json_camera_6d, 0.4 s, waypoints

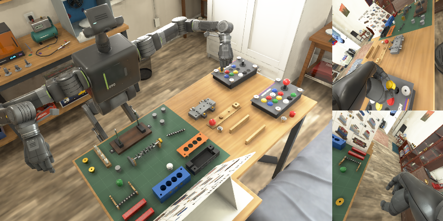R -428 205 909, 10 71 70, 38 62 -68, 19, tips 14 23 124, 15 71 126, 6 43 74, -10 41 66, -22 39 60. L 320 -246 1393, 10 71 69, 10 -70 71, 13, tips 15 -27 124, 15 -64 125, 7 -45 64, -10 -41 58, -22 -41 53. Base. Camera 1735, -10 -70 -70
{"right": {"position": [-0.428, 0.205, 0.909], "rotation": [0.919, -0.337, 0.203, 0.380, 0.623, -0.684], "gripper": 0.019, "thumb": [0.014, 0.023, 0.124], "index": [0.015, 0.071, 0.126], "middle": [0.006, 0.043, 0.074], "ring": [-0.010, 0.041, 0.066], "little": [-0.022, 0.039, 0.060]}, "left": {"position": [0.320, -0.246, 1.393], "rotation": [-0.990, 0.003, 0.139, 0.097, -0.700, 0.708], "gripper": 0.013, "thumb": [0.015, -0.027, 0.124], "index": [0.015, -0.064, 0.125], "middle": [0.007, -0.045, 0.064], "ring": [-0.010, -0.041, 0.058], "little": [-0.022, -0.041, 0.053]}, "base": [0.000, 0.000, 0.000]}

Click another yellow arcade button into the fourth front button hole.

{"right": {"position": [-0.428, 0.206, 0.910], "rotation": [0.919, -0.337, 0.203, 0.380, 0.623, -0.684], "gripper": 0.019, "thumb": [0.015, 0.024, 0.124], "index": [0.015, 0.070, 0.126], "middle": [0.006, 0.043, 0.074], "ring": [-0.010, 0.040, 0.065], "little": [-0.021, 0.040, 0.059]}, "left": {"position": [0.326, -0.249, 1.404], "rotation": [-0.990, 0.003, 0.140, 0.097, -0.704, 0.704], "gripper": 0.000, "thumb": [0.015, -0.035, 0.123], "index": [0.016, -0.056, 0.123], "middle": [0.007, -0.045, 0.064], "ring": [-0.010, -0.042, 0.058], "little": [-0.021, -0.040, 0.053]}, "base": [0.000, 0.000, 0.000]}
